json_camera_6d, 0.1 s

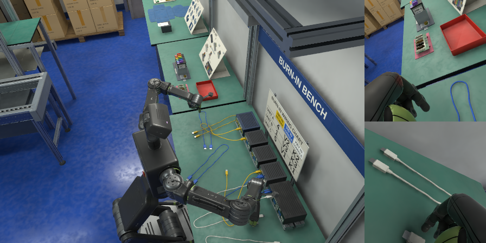R 386 539 1515, 8 71 70, -28 69 -67, 14, tips 15 26 125, 15 68 125, 7 43 74, -10 40 66, -22 39 59. L 113 -83 1957, 23 64 73, 37 64 -67, 11, tips 15 -28 125, 15 -66 125, 6 -43 74, -10 -40 66, -21 -39 60. Base. Camera 1498, -8 -71 -70
{"right": {"position": [0.386, 0.539, 1.515], "rotation": [0.956, 0.145, -0.255, -0.283, 0.686, -0.670], "gripper": 0.014, "thumb": [0.015, 0.026, 0.125], "index": [0.015, 0.068, 0.125], "middle": [0.007, 0.043, 0.074], "ring": [-0.010, 0.040, 0.066], "little": [-0.022, 0.039, 0.059]}, "left": {"position": [0.113, -0.083, 1.957], "rotation": [0.900, -0.428, 0.086, 0.369, 0.641, -0.673], "gripper": 0.011, "thumb": [0.015, -0.028, 0.125], "index": [0.015, -0.066, 0.125], "middle": [0.006, -0.043, 0.074], "ring": [-0.010, -0.040, 0.066], "little": [-0.021, -0.039, 0.060]}, "base": [0.000, 0.000, 0.000]}

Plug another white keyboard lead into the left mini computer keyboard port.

{"right": {"position": [0.387, 0.543, 1.519], "rotation": [0.957, 0.142, -0.254, -0.280, 0.687, -0.670], "gripper": 0.014, "thumb": [0.015, 0.026, 0.124], "index": [0.015, 0.068, 0.125], "middle": [0.007, 0.043, 0.074], "ring": [-0.010, 0.040, 0.066], "little": [-0.021, 0.039, 0.059]}, "left": {"position": [0.113, -0.083, 1.957], "rotation": [0.900, -0.428, 0.087, 0.369, 0.640, -0.673], "gripper": 0.011, "thumb": [0.015, -0.028, 0.125], "index": [0.015, -0.066, 0.125], "middle": [0.006, -0.043, 0.074], "ring": [-0.010, -0.041, 0.065], "little": [-0.021, -0.039, 0.059]}, "base": [0.000, 0.000, 0.000]}
